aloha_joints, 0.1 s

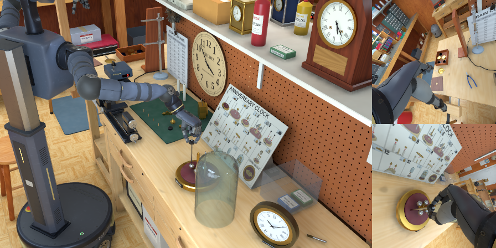R joints 82 136 -101 103 51 -56 52, 85 -763 166, -24 -10 -97, 32 -95 2, 8, tips 15 32 124, 15 65 126, 6 45 63, -10 43 56, -22 41 51. L joints 109 43 -72 102 78 -98 56, 540 176 456, 0 0 -100, -100 0 0, 96, tips 15 12 123, 21 -106 124, 4 -106 125, -13 -107 122, -28 -104 102. Torso joints 718. Base. Camera -1114 -1381 1111, 74 40 -54, 48 -88 0
[1.900, 0.746, -1.255, 1.777, 1.363, -1.710, 0.980, 1.00, 0.015, 0.012, 0.123, 0.021, -0.106, 0.124, 0.004, -0.106, 0.125, -0.013, -0.107, 0.122, -0.028, -0.104, 0.102, 1.432, 2.374, -1.755, 1.803, 0.890, -0.970, 0.900, 0.09, 0.015, 0.032, 0.124, 0.015, 0.065, 0.126, 0.006, 0.045, 0.063, -0.010, 0.043, 0.056, -0.022, 0.041, 0.051, 0.718, 0.000, 0.000, 0.000]

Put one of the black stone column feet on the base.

[1.898, 0.747, -1.256, 1.781, 1.362, -1.708, 0.982, 1.00, 0.015, 0.012, 0.123, 0.021, -0.106, 0.124, 0.004, -0.106, 0.125, -0.013, -0.107, 0.122, -0.028, -0.104, 0.102, 1.411, 2.305, -1.782, 1.828, 0.759, -1.096, 0.961, 0.00, 0.016, 0.045, 0.120, 0.017, 0.051, 0.121, 0.006, 0.045, 0.063, -0.010, 0.044, 0.055, -0.021, 0.042, 0.051, 0.720, 0.000, 0.000, 0.000]
